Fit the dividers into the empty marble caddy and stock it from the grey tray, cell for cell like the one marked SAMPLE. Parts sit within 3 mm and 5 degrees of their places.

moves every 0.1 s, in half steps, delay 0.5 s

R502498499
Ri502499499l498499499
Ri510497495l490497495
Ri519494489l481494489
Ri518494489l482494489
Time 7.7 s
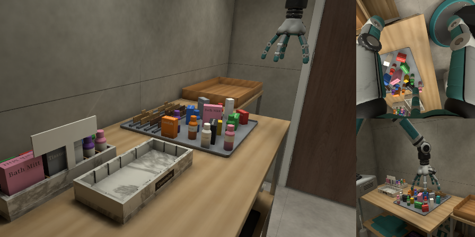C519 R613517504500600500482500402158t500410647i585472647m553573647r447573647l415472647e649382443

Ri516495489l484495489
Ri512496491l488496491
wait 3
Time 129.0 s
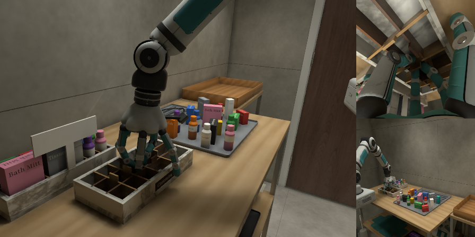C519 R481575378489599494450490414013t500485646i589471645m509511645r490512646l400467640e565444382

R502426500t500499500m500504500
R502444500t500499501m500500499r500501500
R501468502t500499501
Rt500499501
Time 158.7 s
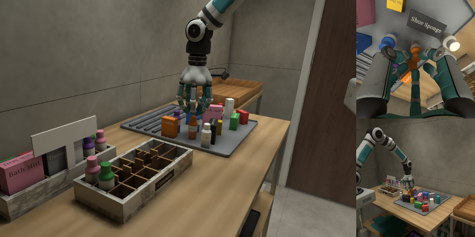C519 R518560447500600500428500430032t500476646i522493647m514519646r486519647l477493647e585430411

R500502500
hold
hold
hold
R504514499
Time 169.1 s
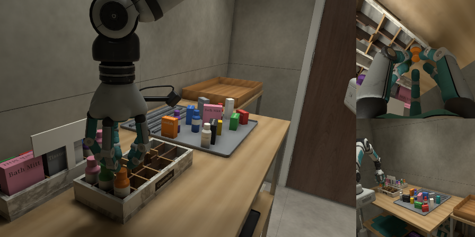C519 R477555352501600500429501430032t500476647i523493647m514519647r486519647l477493647e566445369

R547502613
R547502613
R547504613502502500500
R547504613
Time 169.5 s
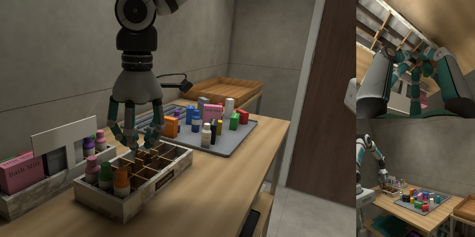C519 R485554372501600500429500430032t500476647i523493647m514519647r486519647l477493647e571437378

R547502615
R547504615500500500500
R547504613
R546502613
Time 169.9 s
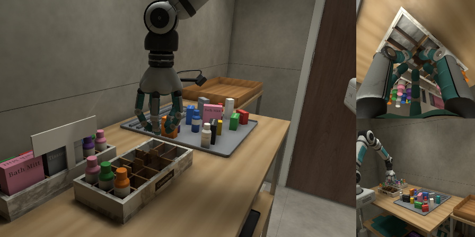C519 R495555397500600500429500430032t500476647i523493647m514519647r486519647l477493647e576432389

R547504613
R547504613
R545504608
R541502599
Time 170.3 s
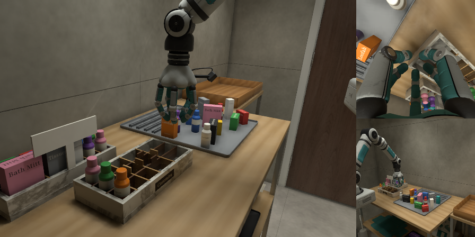C519 R505556422500600499428500430032t500476647i523493647m514519647r486519647l477493647e581429400

R535502583
R528502569
R522502551
R518500535
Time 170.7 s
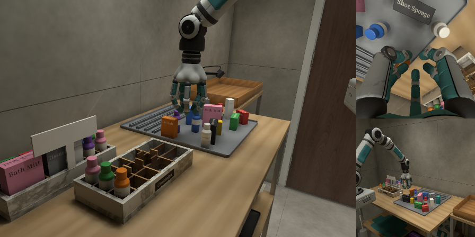C519 R514558447500600499428500430032t500476647i523493647m514519647r486519647l477493647e584430410

R510498519
hold
hold
hold
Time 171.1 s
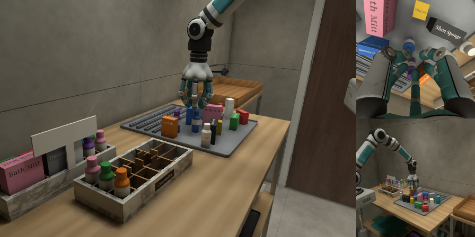C519 R521559462500600499428500430032t500476647i523493647m514519647r486519647l477493647e586432418

hold
R502518499
R502536499
R500540498
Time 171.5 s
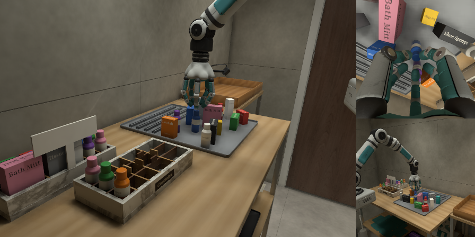C519 R522559465500600500428500430032t500476647i523493647m514519647r486519647l477493647e587432419

R500532498
R502518499
hold
R502498500
